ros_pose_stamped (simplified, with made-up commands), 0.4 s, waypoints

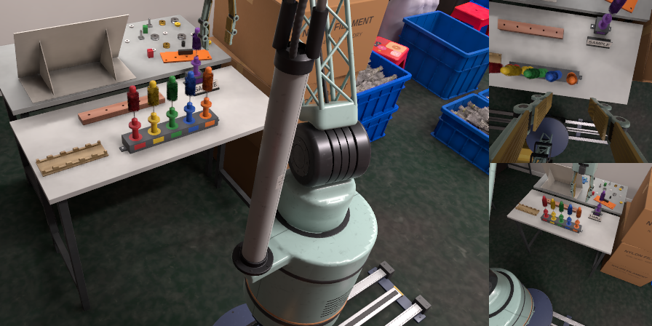R 725 -167 1144, 1 0 -100, 0 -100 0, 80. Base. Camera -435 635 1858, 56 -49 -67, -57 -81 11
pose: {position: {x: 0.7255, y: -0.1668, z: 1.1437}, orientation: {x: 1.000, y: 0.000, z: 0.003, w: 0.001}}
gripper: {position: 0.0804}
base: {forward: 0.0000, left: 0.0000, turn_left: 0.000}

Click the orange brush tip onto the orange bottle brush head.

finished: true
